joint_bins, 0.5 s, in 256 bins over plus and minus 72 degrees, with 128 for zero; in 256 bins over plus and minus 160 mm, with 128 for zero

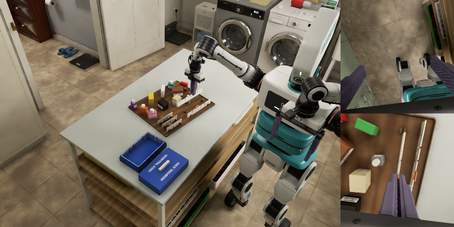R joints 134 32 99 113 61 48 49, 98 -606 132, 0 0 -100, -2 100 0, 2. L joints 154 22 -126 79 -34 100 -138, 413 156 482, 0 0 -100, 0 -100 0, 128. Torso joints 388. Base. Camera 1218 378 1259, -51 -55 -66, -74 67 1

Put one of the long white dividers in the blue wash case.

124 119 134 129 128 130 137 0 128 128 128 127 128 128 128 255 128 128 128 128
